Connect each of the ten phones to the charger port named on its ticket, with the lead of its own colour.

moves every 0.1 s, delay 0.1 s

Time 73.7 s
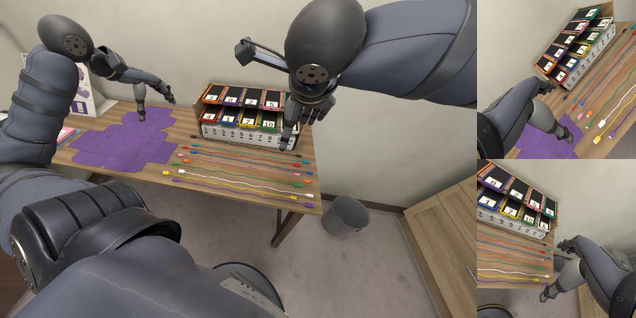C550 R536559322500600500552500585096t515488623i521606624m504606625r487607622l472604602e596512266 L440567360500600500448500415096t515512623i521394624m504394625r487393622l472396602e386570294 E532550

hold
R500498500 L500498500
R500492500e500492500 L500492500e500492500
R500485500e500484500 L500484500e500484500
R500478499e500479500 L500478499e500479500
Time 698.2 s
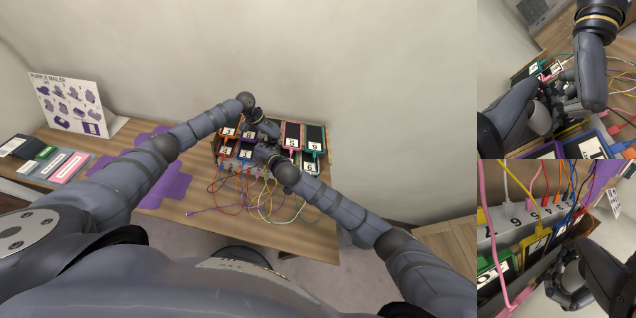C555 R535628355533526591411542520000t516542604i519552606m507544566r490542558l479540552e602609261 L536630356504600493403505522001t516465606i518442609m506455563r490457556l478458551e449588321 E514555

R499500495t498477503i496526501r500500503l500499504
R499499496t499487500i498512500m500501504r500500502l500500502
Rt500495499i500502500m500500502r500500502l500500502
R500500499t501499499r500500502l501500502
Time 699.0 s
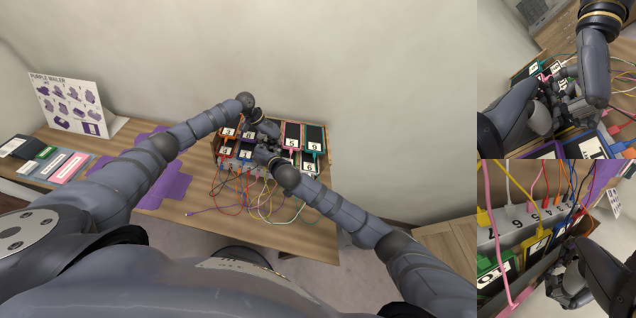C555 R535628354533526591412542520029t516517607i516578607m506543574r490540566l479539559e602609259 L535630356504600493403506522001t517465607i518443609m506455563r490457556l478458551e448588321 E514555

hold
R499499499
hold
hold
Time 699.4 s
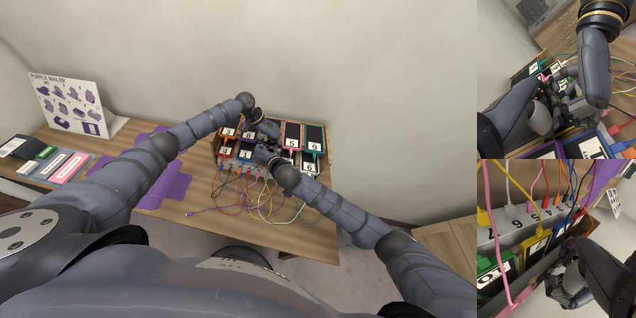C555 R534628353533526591412542520029t516517607i516578607m506543574r490540566l478539560e602609259 L535630356504600493403505522001t517465607i518443609m506455563r490457556l478458551e448588321 E514555

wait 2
Lt502489494i502512493
Lt499500500i500501500
Lt500502500i500499500
Lt500503500i500497500
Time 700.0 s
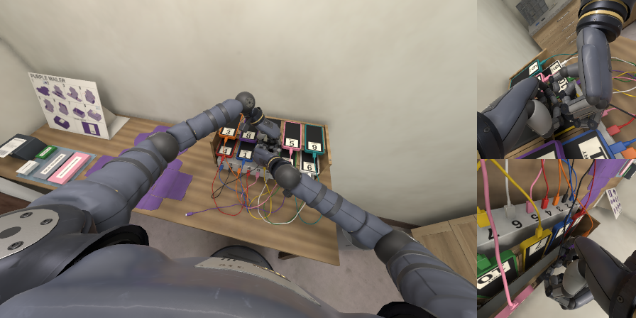C555 R534628353533526591412542520029t516517607i516578607m506543574r490541566l478539560e602609259 L536630356504600493403505522001t517465607i518443609m506455563r490457556l478458551e448588321 E514555

Lt501504500i500496500
Lt500507500i499491499m500501503r500501502l500501501
Lt500504500i499493499m500501506r500501504l501503503
Lm500500506l501502505
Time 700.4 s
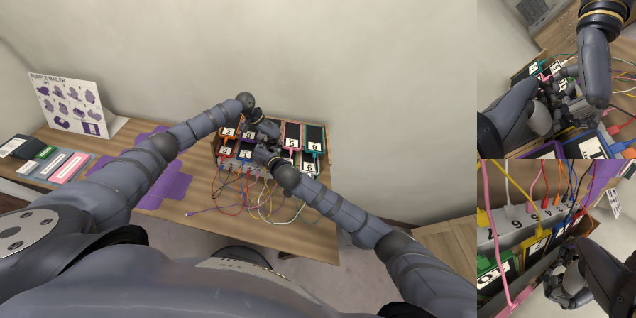C555 R534628353533526591412542520029t516517607i516578607m506543574r490541566l478539560e602609259 L535630356504600493403505522009t517471607i518437609m506455564r490458557l478459551e448588321 E514555

Lm500500506r500501506l501501503
Lm500500505l500500502
R500500498 Lr500501504l500500502
R499499495 Lm500500502
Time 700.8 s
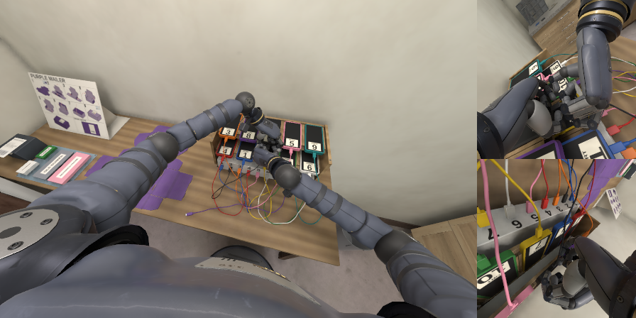C555 R534628353533526591412542520029t516517607i516578607m506543574r490541566l478539560e602609259 L535630356504600493403506522013t517473607i517433608m506456571r490459562l479461555e448588321 E514555

R499498491 Lr500500502l500500502
R498497487
R498497485 L500498499l501500502
R498496486 L500495499
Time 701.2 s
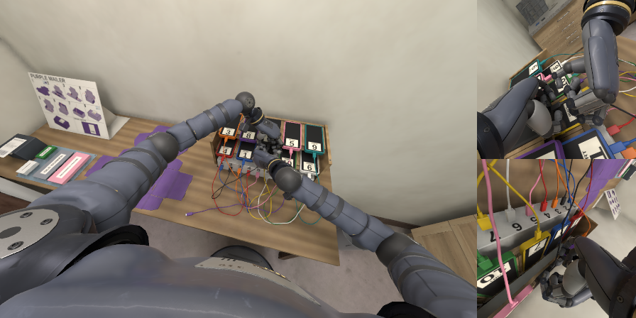C555 R534627350533526591412542520029t516517607i516578607m506543574r490541566l478539560e603610258 L535630356504600493403506522013t517473607i517433608m506456574r490460566l478461558e448588321 E514555

R499497491 L499492499
R500499496 L499490499
L496487499
L490482499
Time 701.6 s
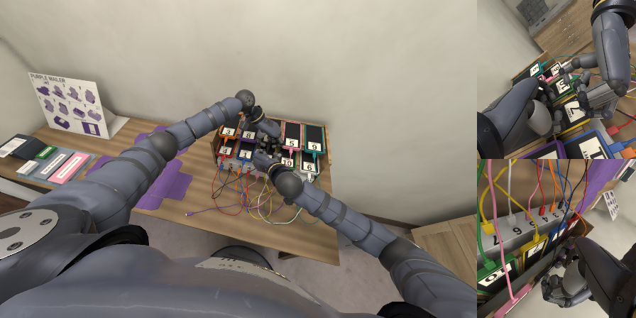C555 R534626346533526591412542520029t516517607i516578607m506543574r490541566l478539560e604610256 L535628356504600493403505522013t517473607i517433608m506456574r490460566l479461559e447587321 E514555

L487481499
L489483499
L493489500
L497495500
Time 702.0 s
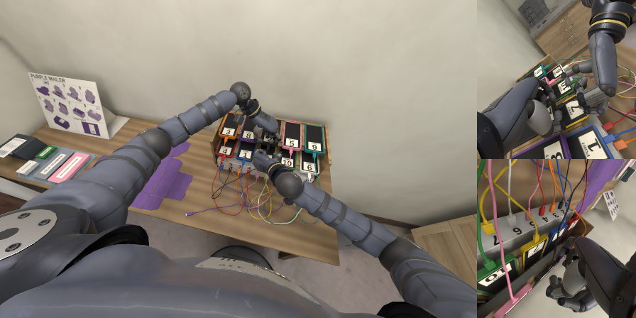C555 R534626346533526591412542520029t516517607i516578607m506543574r490541566l478539560e604610256 L531621356504600494403505522013t517473607i517433608m506456574r490460566l479461559e443585322 E514555

hold
hold
hold
R503496492t501508500i501492500
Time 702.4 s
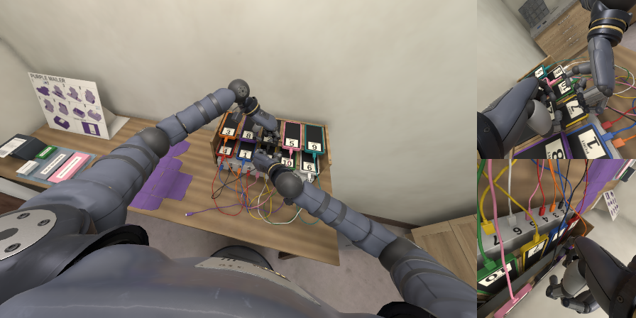C555 R534626346533526591412542520029t516517607i516578607m506543574r490541566l478539560e603610256 L530619355504600493403505522013t517473607i517433608m506456574r490460566l479461559e442585322 E514555

R506492484t502512500i502488500
R507487474i501488500
R504482468t501507500i500495500
R494480466i500496500
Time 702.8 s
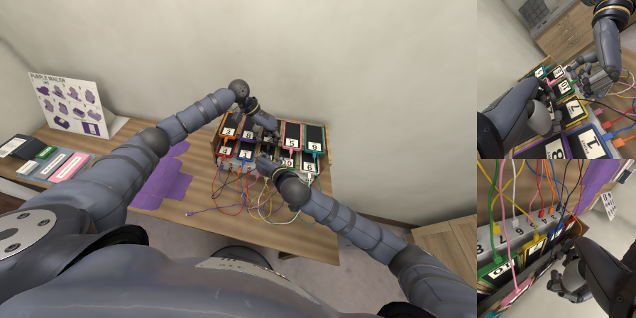C555 R536622338533526591411542520012t517528607i517565608m506543574r490541566l478539560e607610252 L530619355504600493403506522013t517473607i517433608m506456574r490460566l479461559e442585322 E514555

R484480469t500503500
R482484477t500498498i501494498m500500499r500500499l501500499
R487489485t500499499i500499500m500501500r500499500l501500500
R494495492t500502499i500496499r500500499
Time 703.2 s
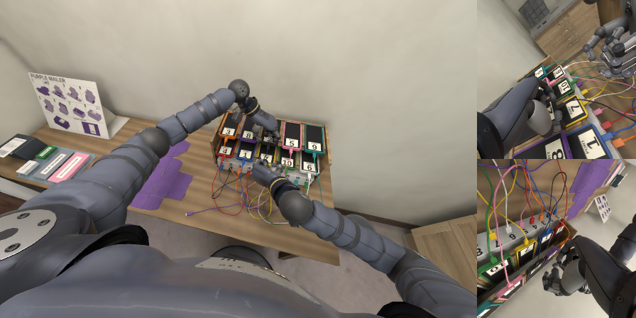C555 R531615326533526591411542520007t518530606i518561607m506543573r490540566l479539559e605612250 L530619356504600493403506522013t517473607i517433608m506456574r490460566l479461559e442585322 E514555

R498498497t501511496i502491495m500500498r500500498l500500498
Rt500501500i500499500m500500501r500500501l500499500
Rt500498502i499504502r500500501l500500501
hold
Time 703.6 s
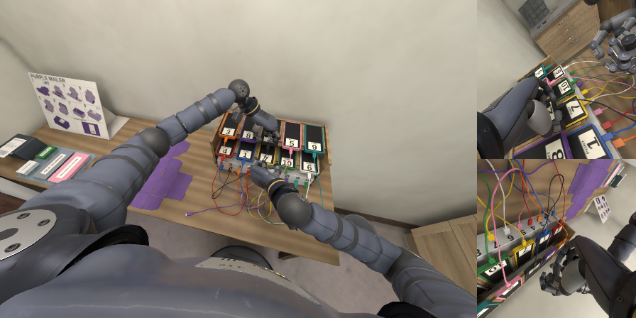C555 R530614325533526591412542520001t518535605i519558606m506543573r490540565l479539559e603613251 L530619356504600493403505522013t517473607i517433608m506456574r490460566l479461559e442585322 E514555

hold
L498500492
L496500482
L493500472
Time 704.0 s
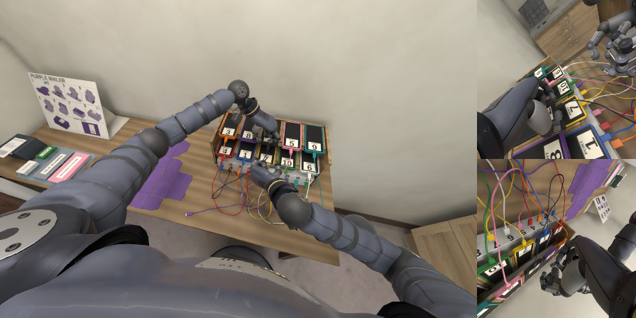C555 R530614325533526591412542520006t518532607i518562608m506544574r490540566l479539560e603613250 L530619353504600493403505522013t517473607i517433608m506456574r490460566l479461559e441585322 E514555

L491500465
L490500461
L490499459e476505491
L490500459
